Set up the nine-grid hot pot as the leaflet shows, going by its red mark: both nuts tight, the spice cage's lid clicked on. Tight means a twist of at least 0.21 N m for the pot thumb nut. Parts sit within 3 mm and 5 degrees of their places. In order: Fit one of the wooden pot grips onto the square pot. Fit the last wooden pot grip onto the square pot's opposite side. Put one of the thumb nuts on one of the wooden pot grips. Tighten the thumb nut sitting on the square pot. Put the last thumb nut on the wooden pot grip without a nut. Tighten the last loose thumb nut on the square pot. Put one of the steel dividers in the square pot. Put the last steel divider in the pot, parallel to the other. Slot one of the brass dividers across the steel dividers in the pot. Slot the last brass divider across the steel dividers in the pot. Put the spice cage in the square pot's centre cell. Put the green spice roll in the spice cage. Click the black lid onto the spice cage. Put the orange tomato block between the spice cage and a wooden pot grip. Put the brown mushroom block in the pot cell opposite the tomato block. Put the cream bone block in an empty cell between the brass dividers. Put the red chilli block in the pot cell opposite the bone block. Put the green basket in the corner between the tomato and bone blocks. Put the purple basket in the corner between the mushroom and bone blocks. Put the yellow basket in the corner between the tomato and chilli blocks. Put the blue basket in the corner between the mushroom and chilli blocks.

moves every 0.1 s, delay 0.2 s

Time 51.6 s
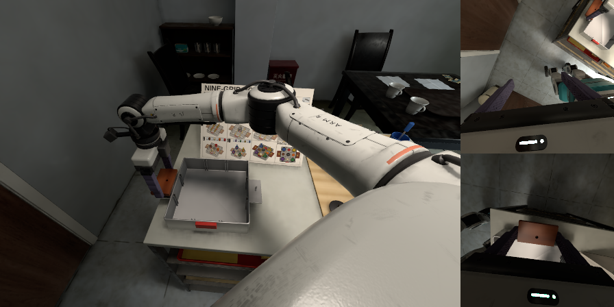C545 R443624346500600500504500600099e517547333 L398521235500600500582500557128e400484166 E466545

R500505500
R500505500
R500506500
R500505500
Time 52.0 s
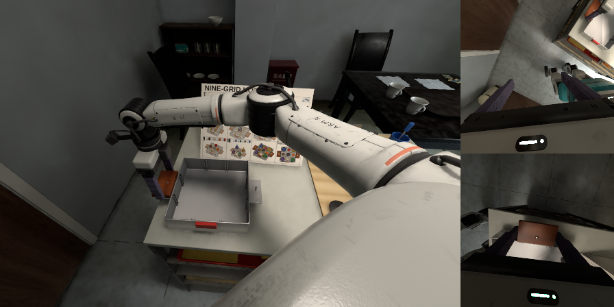C545 R443627346500600500504500600099e516548332 L398521235500600500582500557128e400484166 E466545

R501505500
R501504500
hold
hold
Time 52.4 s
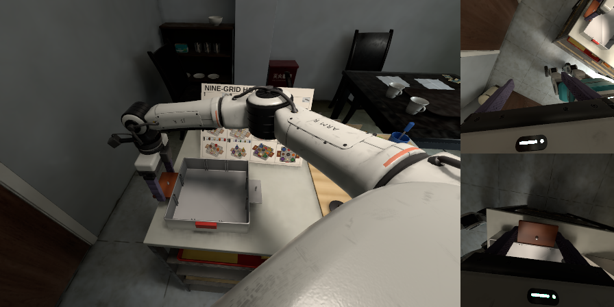C545 R443629346500600500504500600099e516549332 L398521235500600500582500557128e400484166 E466545

R500501500499500500514
R500501500499500500513
hold
hold
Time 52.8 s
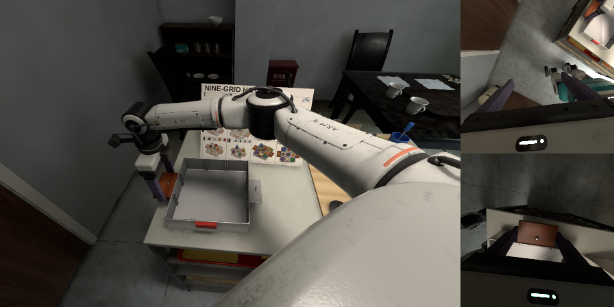C545 R443629346500600499504501600099e516549332 L398521235500600500582500557128e400484166 E466545

hold
hold
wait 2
R500493500
R501484500500500500512
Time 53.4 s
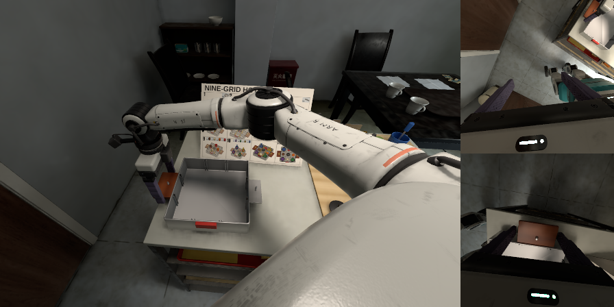C545 R443629346500600499504501600112e516549332 L398521235500600500582500557128e400484166 E466545

R507476501501499500500
R516474502500498500500
R529479504500497500500
R541488505500496499500
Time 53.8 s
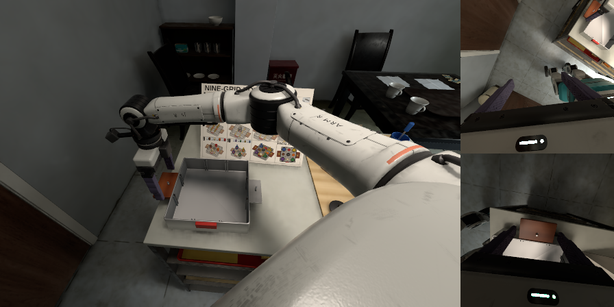C545 R446621346500600500503500600112e521545335 L398521235500600500582500557128e401484166 E466545

R547493506499495499500
R549495507499495500500
R550495507500495500500
R550496506500495499500e546492502
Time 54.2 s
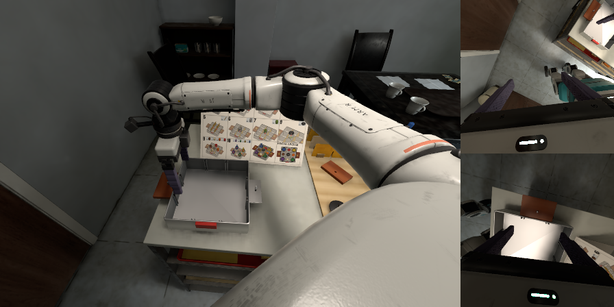C545 R461616348500600500497500600124e536542339 L398521235500600500582500557128e400484166 E466545

R549496506499495499500
R549496507499495499500
R550496507499495499500
R550495507499495499500
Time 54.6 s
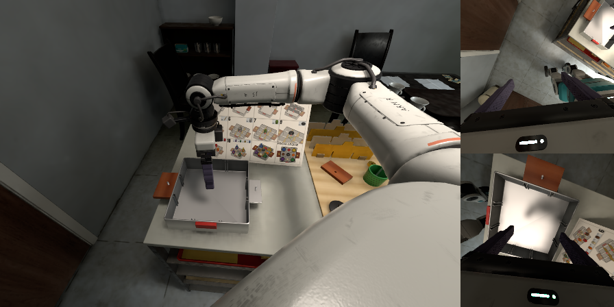C545 R486614351500600500489500599124e563540340 L398521235500600500582500557128e400484166 E466545

R550495506500495500500
R550495506500495500500
R550496506500495499500
R549496507499495499500
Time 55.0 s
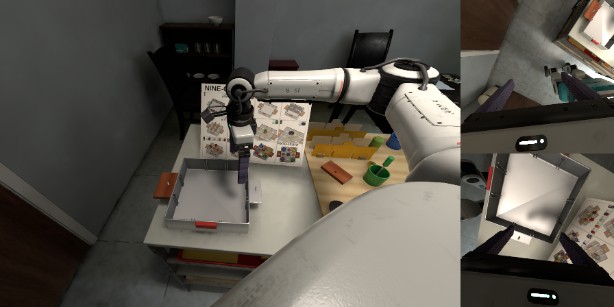C545 R509612354499600500481500598124e584538333 L398521235500600500582500557128e400484166 E466545

R549495507499495499500
R549495506500495499500
R549496506500495499500
R550496507500495500500
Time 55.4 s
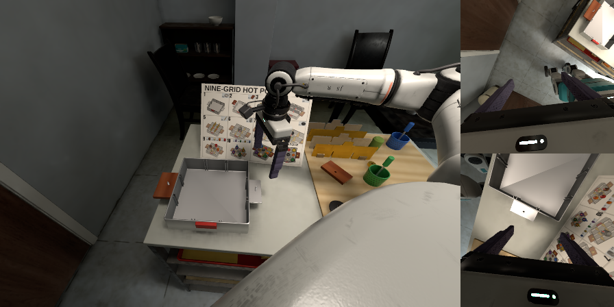C545 R531609357500600500473500596124e600537323 L398521235500600500582500557128e400484166 E466545

R550495507500495500500
R549495507500495499500
R549495507500495499500
R549495507500495499500
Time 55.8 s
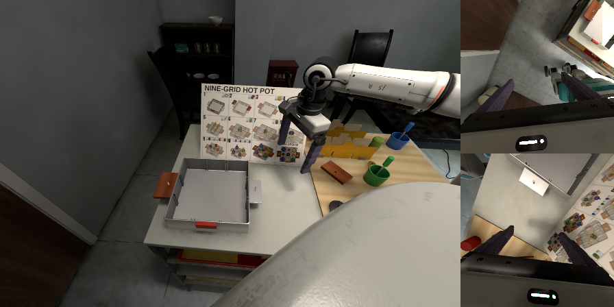C545 R553607360499600500465500594124e611536310 L398521235500600500582500557128e400484166 E466545

R550496506500495499500
R549496506500495500500
R548498506500496500500e510501482 Le500499500
R547500507500496499500e508502486
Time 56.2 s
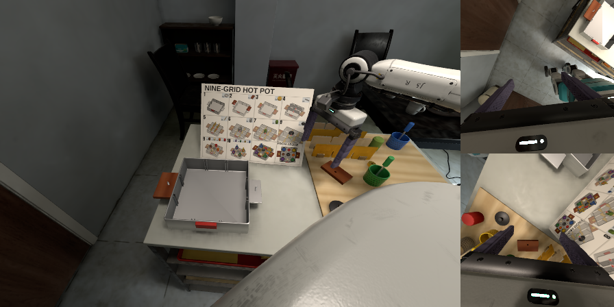C545 R575605363500600500457500590124e618535300 L398521235500600500582500557128e400484166 E466545

R543503506500495499500e505501489
R538506505500496499500
R528506504500498499500
R516504502501499499500
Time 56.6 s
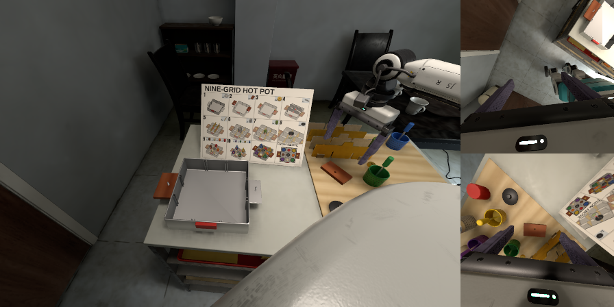C545 R595606366499600500451500587124e621535295 L398522235500600500582500557128e400484166 E466545

R507502501501499499500
hold
R500501501500500500500
hold
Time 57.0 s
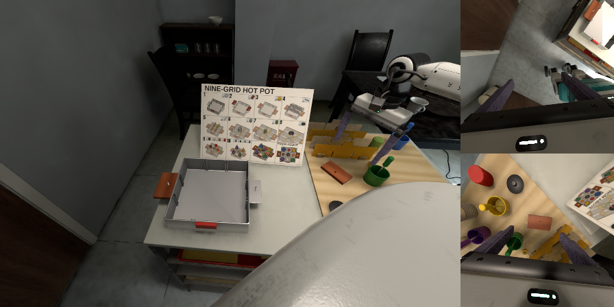C545 R602608367500600500449500586124e621535294 L398521235500600500582500557128e400484166 E466545

hold
hold
R499509500
R499519501
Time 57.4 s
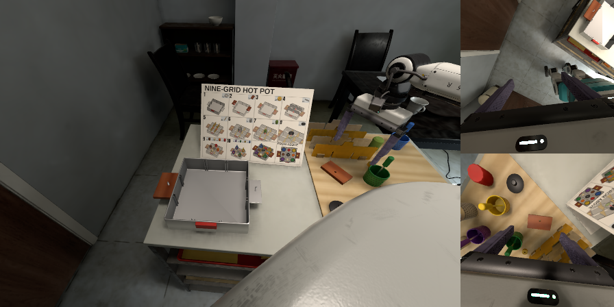C545 R602608367500600500449500586124e621535295 L398521235500600500582500557128e400484166 E466545

R499530503
R498538504500499500500
R498541504
R497541504500499500500
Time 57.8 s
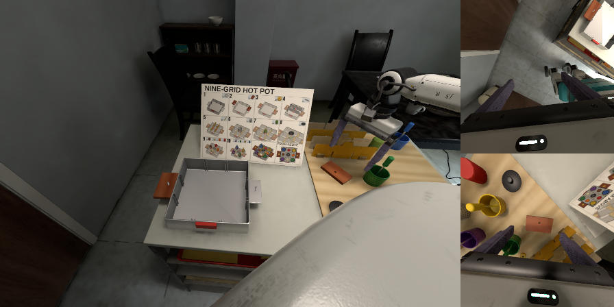C545 R601621368500600500449500586124e619535298 L398521235500600500582500557128e400484166 E466545

R499537503
R500531501
R500521500
R500511500
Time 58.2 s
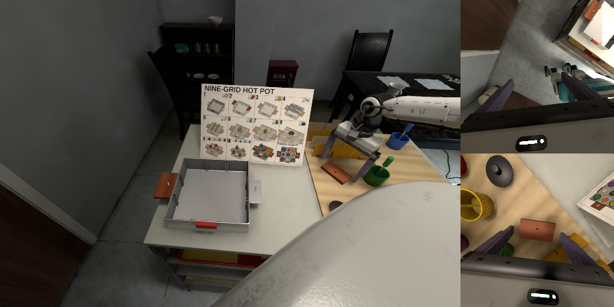C545 R600637369500600499448501586124e616536304 L398521235500600500582500557128e400484166 E466545

R500504500
hold
hold
R500500500500500500462
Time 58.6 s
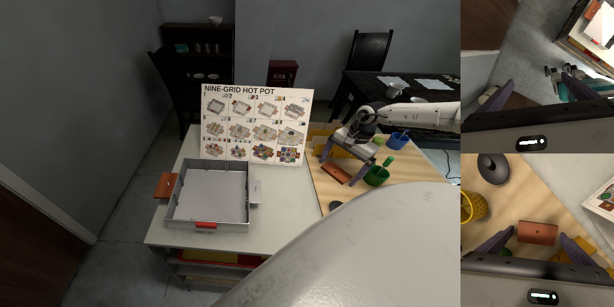C545 R600640369500600500448500586124e615537305 L398521235500600500582500557128e400484166 E466545

hold
hold
hold
hold
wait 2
